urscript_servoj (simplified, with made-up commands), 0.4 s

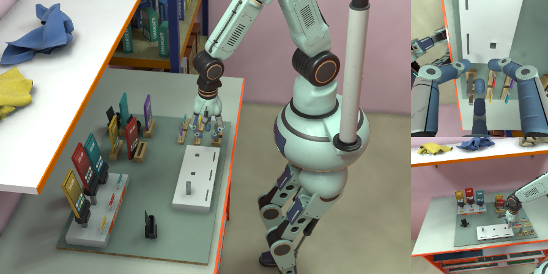R joints -18 12 126 -4 36 63, 356 115 131, 1 -1 -100, 74 -67 1, 31, tips 0 -23 146, 20 11 147, -20 12 147. Torso joints 306. Base. Camera 514 1472 1231, -9 -77 -63, -99 11 0
servoj([-0.3151, 0.2180, 2.1980, -0.0668, 0.6243, 1.0985])
rq_move(200)
set_thumb([0.000, -0.023, 0.146])
set_index([0.020, 0.011, 0.147])
set_middle([-0.020, 0.012, 0.147])
set_torso([0.306])
set_base([0.000, 0.000, 0.0000])

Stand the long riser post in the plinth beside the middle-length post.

servoj([-0.1274, 0.1326, 2.3568, -0.0325, 0.5546, 0.9116])
